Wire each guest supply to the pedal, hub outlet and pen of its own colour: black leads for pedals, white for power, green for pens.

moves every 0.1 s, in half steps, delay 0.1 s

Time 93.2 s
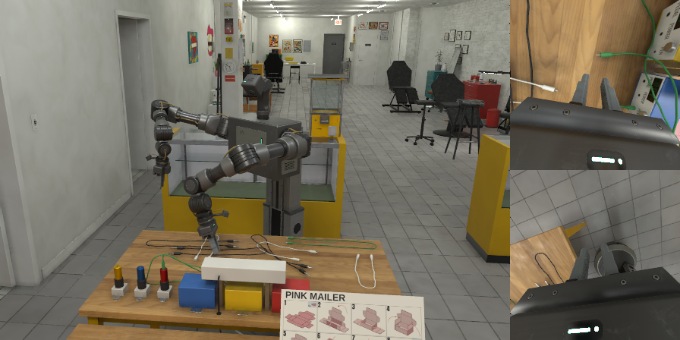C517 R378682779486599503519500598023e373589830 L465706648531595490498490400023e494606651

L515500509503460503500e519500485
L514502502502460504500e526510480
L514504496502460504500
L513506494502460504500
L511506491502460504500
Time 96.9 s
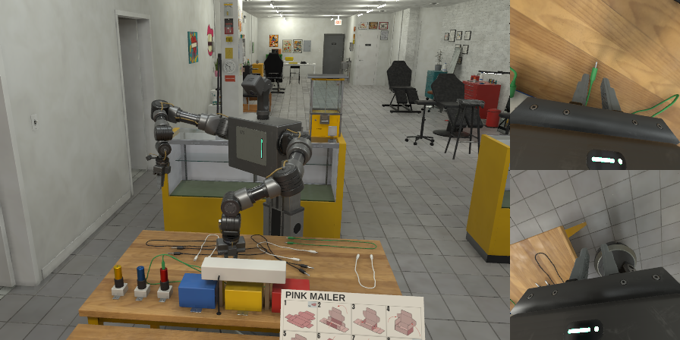C517 R378682779486599503519500598023e373589830 L479720637497598517598500520023e535625632

L500542500
L502532499501502502500
L500522500
L500514500
hold
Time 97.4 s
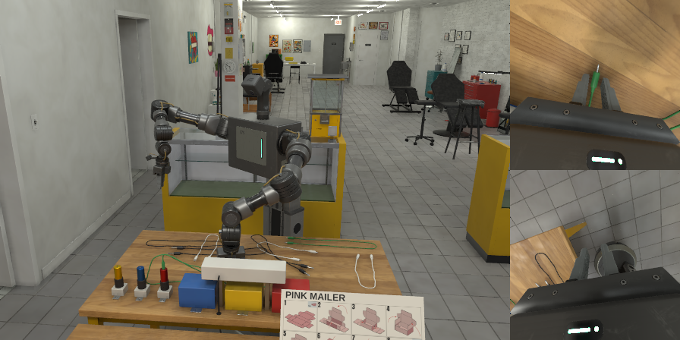C517 R378682779486599503519500598023e373589830 L479729637496598517598500518023e533630633

hold
hold
L500500500500500500477
hold
hold
hold
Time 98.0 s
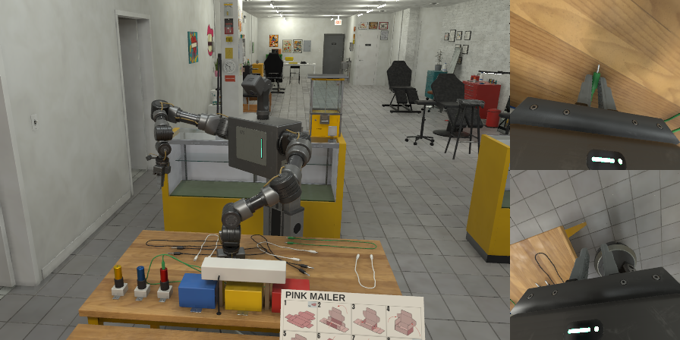C517 R378682779486599503519500598023e373589830 L479730637496598517598501518011e533630633

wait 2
L500494500
L498484501
L492470497497502499500
L484458494493504499500
L471444489488508499500
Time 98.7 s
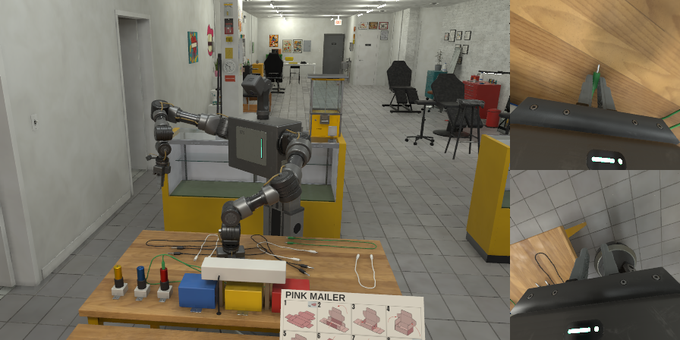C517 R378682779486599503519500598023e373589830 L478726636497599516599501517011e533627633

L460436490485510496500
L449434490479512497500
L446440496474516496500
L443446506471518498500
Re500502500 L444452512468520497500e436458523
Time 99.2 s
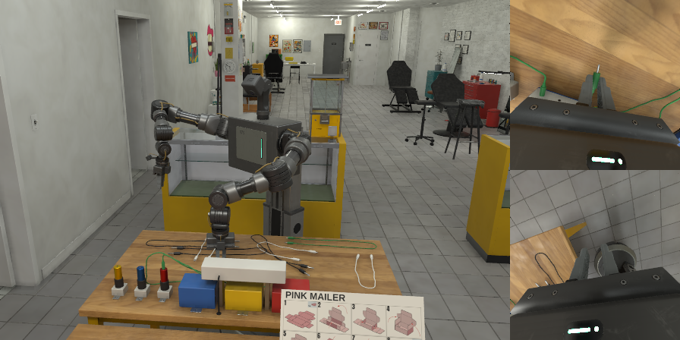C517 R378682779486599503519500598023e373589830 L467711635500600499600500506011e521616635

Re500504500 L444456517465522500500e432454529
L440458518465522500500e428448535
L441458520466520502500e429448541
L439456521464522503500e427446548
L442458522465522505500e431452551
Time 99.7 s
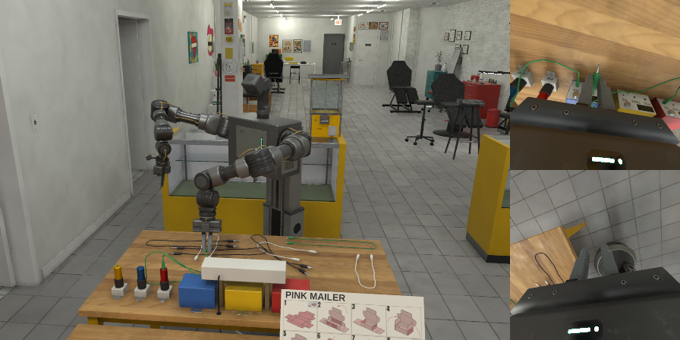C517 R378683779486599503519500598023e373590830 L452700639496595470599500488011e503604644

L438454519466522507500e435460551
L438460508466520507500e445476547
L437466496467522509500e455488540
L434470475466522511500e465492534
L432476456466522513500e478508519
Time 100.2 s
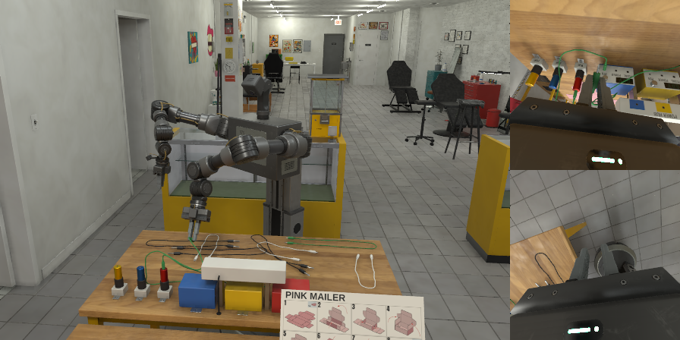C517 R378682780486599503519500598023e373590830 L436690641483582446595500469011e490598656

L430480442466522513500e488520508
L431484435469522514500
L430484433468522517500e505530491
L428484434469522519500e513542481
L430484433469522519500e520546476
